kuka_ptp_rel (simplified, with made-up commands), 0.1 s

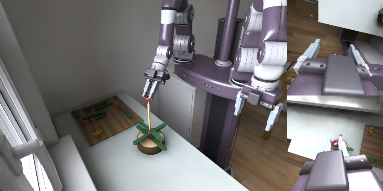R joints -22 12 19 135 2 -31 -1, 435 -41 1092, 67 25 -70, 36 -93 0, 22. L joints 35 -4 21 123 0 40 -35, 282 347 1120, 0 0 -100, 0 -100 0, 94. Torso joints 805. Base. Camera 842 544 1529, -47 -71 -52, -81 58 -6

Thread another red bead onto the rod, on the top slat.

R: PTP_REL {A1 0.08, A2 0.49, A3 0.47, A4 -0.06, A5 -0.14, A6 -0.91, A7 0.08}
R: GRIP(13.8)
